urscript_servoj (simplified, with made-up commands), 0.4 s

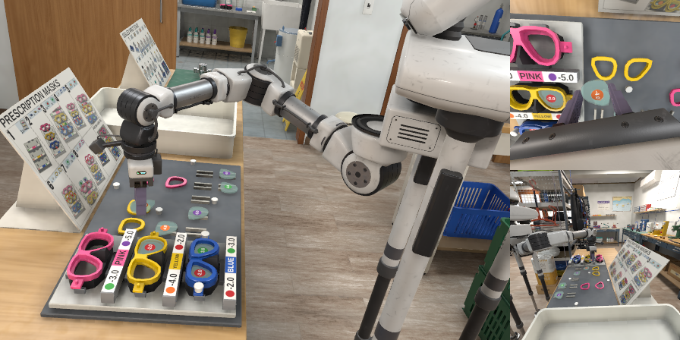R joints 25 106 -88 99 -74 90 37, 702 219 98, 0 0 -100, 60 -80 1, 48. Torso joints 594. Base. Camera 252 901 619, 25 -85 -46, -94 -33 11
servoj([0.4422, 1.8505, -1.5353, 1.7251, -1.2950, 1.5650, 0.6455])
rq_move(145)
set_torso([0.594])
set_base([0.000, 0.000, 0.0000])

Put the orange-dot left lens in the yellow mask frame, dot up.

servoj([0.3147, 1.8046, -1.4875, 1.7498, -1.3277, 1.6101, -0.0123])
rq_move(156)
set_base([0.000, 0.000, -0.0001])
